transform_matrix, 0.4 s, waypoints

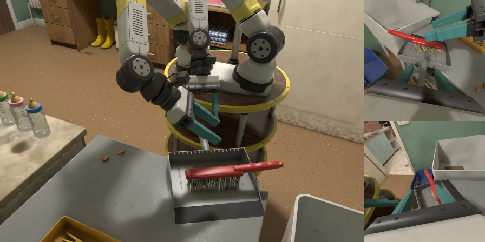R 579 115 1013, -27 75 -60, 94 33 -1, 66. L 478 54 959, 61 36 -70, 51 -86 0, 64. Camera 1152 246 1475, -74 -30 -60, -40 92 4
right matrix: -0.193 0.943 -0.270 0.579 0.567 0.331 0.754 0.115 0.801 -0.008 -0.599 1.013; gripper: 0.066
left matrix: 0.602 0.511 0.614 0.478 0.361 -0.860 0.362 0.054 0.713 0.004 -0.701 0.959; gripper: 0.064

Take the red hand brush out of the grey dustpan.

right matrix: -0.271 0.911 -0.310 0.584 0.593 0.412 0.692 0.158 0.758 0.003 -0.652 1.002
left matrix: 0.604 0.511 0.612 0.478 0.361 -0.859 0.362 0.054 0.711 0.003 -0.703 0.959; gripper: 0.061
